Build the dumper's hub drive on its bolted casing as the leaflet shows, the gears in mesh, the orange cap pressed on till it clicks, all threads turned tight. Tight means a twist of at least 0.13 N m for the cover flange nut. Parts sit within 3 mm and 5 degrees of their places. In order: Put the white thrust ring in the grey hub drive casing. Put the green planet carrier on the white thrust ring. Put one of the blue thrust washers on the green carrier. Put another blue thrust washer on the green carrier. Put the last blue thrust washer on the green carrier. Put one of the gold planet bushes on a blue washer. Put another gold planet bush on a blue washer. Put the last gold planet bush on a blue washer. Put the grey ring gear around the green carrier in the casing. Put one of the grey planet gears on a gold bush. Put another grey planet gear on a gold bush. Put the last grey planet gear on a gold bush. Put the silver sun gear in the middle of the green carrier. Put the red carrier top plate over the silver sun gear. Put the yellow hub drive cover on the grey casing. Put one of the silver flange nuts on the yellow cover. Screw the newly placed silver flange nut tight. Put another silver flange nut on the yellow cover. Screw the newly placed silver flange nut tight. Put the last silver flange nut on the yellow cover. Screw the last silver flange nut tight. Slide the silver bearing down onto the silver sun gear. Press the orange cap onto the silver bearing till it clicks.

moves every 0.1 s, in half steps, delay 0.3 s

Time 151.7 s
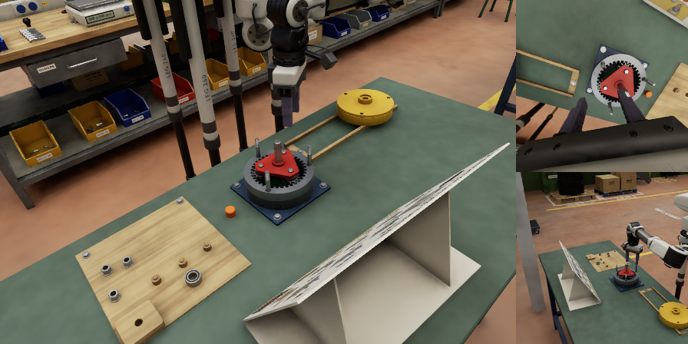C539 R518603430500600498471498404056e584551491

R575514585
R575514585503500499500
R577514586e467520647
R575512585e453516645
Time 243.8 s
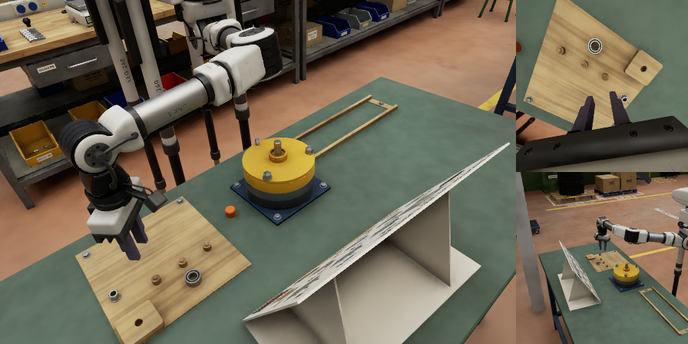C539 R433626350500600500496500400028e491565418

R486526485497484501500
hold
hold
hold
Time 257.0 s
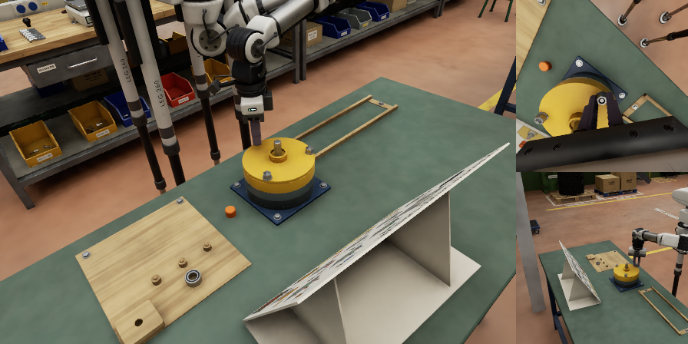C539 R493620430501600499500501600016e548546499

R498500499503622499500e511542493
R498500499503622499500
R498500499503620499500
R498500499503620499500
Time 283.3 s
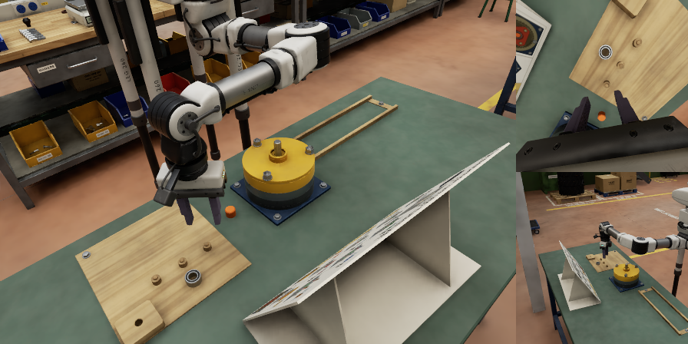C539 R467623365500600500400500505044e522568435

R493526481
R500512494
hold
hold
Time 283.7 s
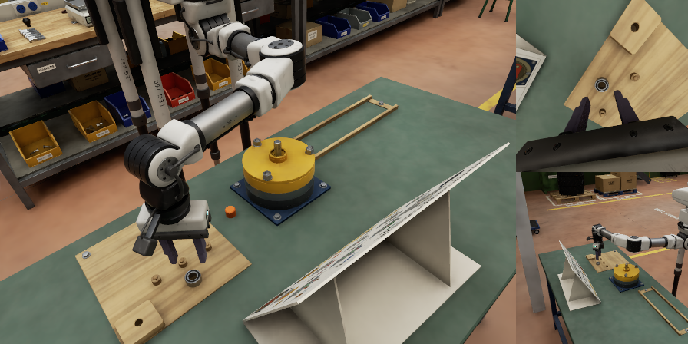C539 R461632351500600501400500501044e510573425

hold
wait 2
R500514500499500502500
R500530500
R500540500
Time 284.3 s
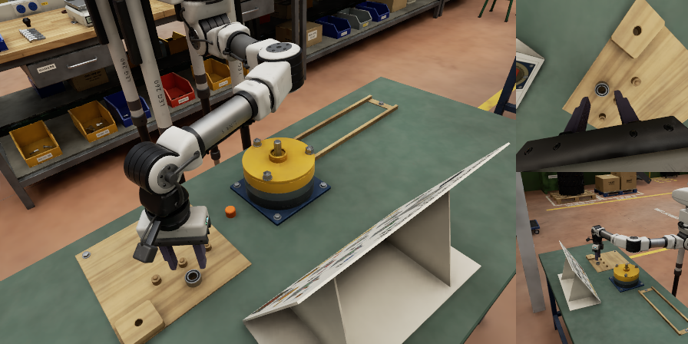C539 R461633350500600500400500501044e509573425

R500540500
R501534498
R500524500
R500512500
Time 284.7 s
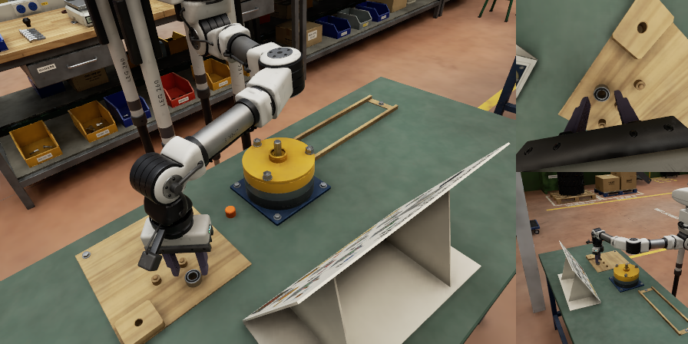C539 R461639350499600500400499501044e510576425

hold
hold
R500500500499500502475
hold
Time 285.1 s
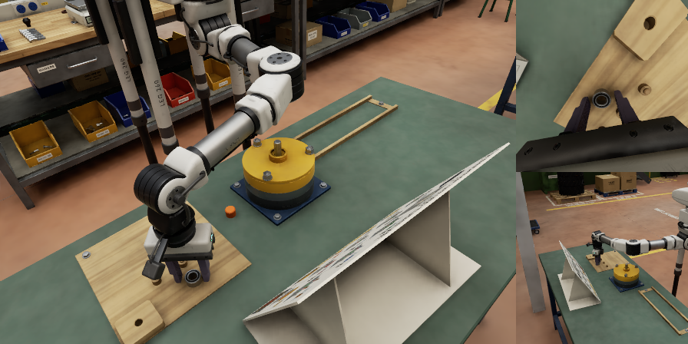C539 R461644350499600500400499501044e509579425

hold
hold
hold
hold
hold
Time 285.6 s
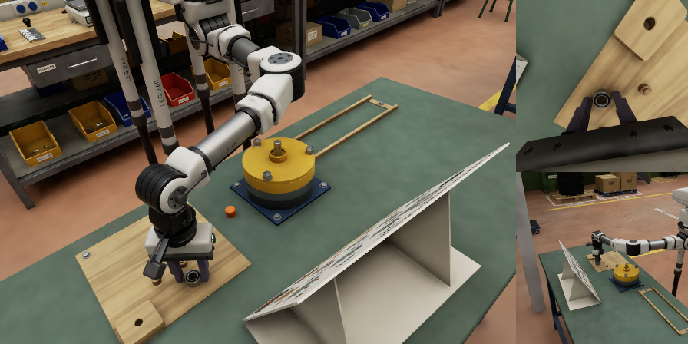C539 R461644350499600500400499501033e510579425

hold
R504474506
R510448514
R526430536500498500500
R540428559
R552432574
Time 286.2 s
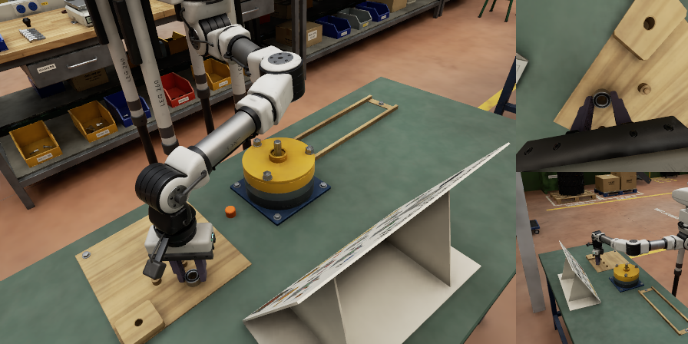C539 R461642350499600500400499501031e510578425

R555440579
R556446581
R558450582
R559450584503498499500e561482577
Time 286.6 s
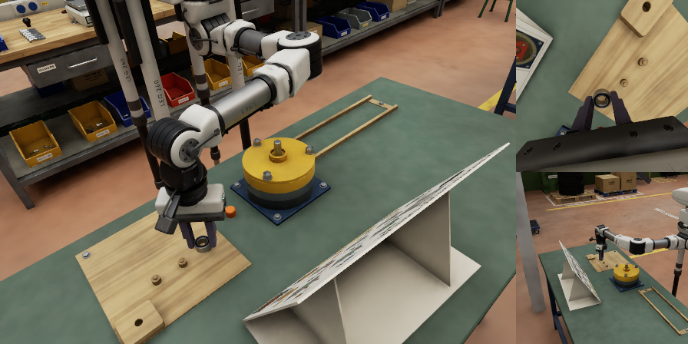C539 R468628361499600499400499500031e522570434

R561450585e558482582
R559452584
R559452584
R559452584
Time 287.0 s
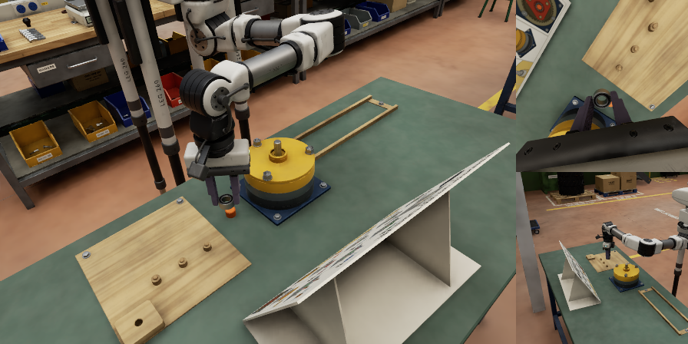C539 R480617378500600499400500499031e535565449

R561454585
R561460585
R559468584502498501500
R546488565
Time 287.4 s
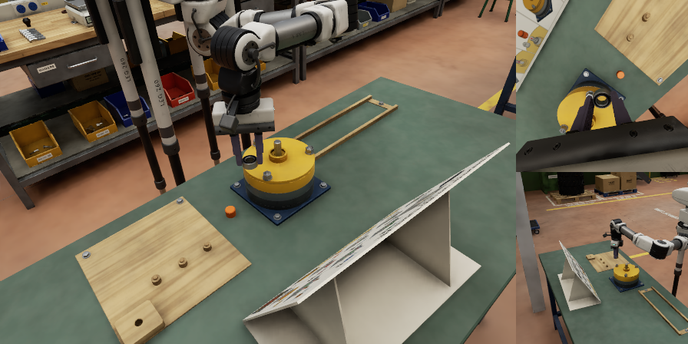C539 R494606398500600500400500499031e547560473

R532506544
R514510521
hold
R500500500
